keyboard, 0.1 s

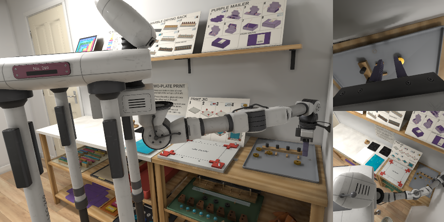R 629 467 916, -1 100 -1, -55 -1 -83, 30. Base. Camera 1326, -2 23 97, 100 7 0

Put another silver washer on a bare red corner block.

> d5 f2 w3 k1 q1 l2
